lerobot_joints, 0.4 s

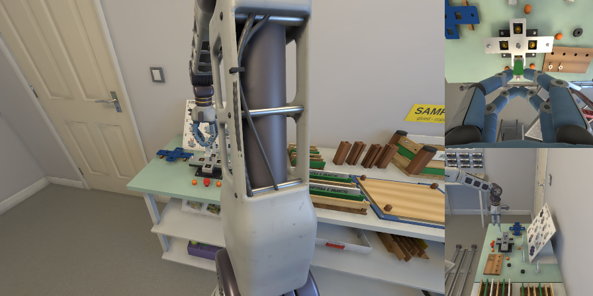R joints 37 13 106 0 61 116, 693 -290 203, 0 0 -100, -89 -45 0, 13, tips 18 -15 146, 18 14 146, -18 4 146, -18 -7 146. Torso joints 315. Base. Head -52 31. Camera 295 119 511, 52 -68 -51, -79 -61 0
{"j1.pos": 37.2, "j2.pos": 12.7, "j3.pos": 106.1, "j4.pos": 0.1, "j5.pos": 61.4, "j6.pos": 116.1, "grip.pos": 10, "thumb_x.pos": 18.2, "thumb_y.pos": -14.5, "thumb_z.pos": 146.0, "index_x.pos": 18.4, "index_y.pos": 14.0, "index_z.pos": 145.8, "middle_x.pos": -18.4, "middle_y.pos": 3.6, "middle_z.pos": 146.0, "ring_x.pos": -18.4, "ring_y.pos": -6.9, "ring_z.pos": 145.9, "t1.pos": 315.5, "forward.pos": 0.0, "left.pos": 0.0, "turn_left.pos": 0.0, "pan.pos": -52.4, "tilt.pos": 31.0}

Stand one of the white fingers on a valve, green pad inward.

{"j1.pos": 37.2, "j2.pos": 15.3, "j3.pos": 110.1, "j4.pos": 0.2, "j5.pos": 55.0, "j6.pos": 116.1, "grip.pos": 0, "thumb_x.pos": 18.2, "thumb_y.pos": -2.0, "thumb_z.pos": 141.3, "index_x.pos": 18.4, "index_y.pos": -4.2, "index_z.pos": 138.2, "middle_x.pos": -18.4, "middle_y.pos": -15.3, "middle_z.pos": 135.7, "ring_x.pos": -18.4, "ring_y.pos": 11.5, "ring_z.pos": 136.5, "t1.pos": 315.5, "forward.pos": 0.0, "left.pos": 0.1, "turn_left.pos": 0.0, "pan.pos": -52.4, "tilt.pos": 31.0}
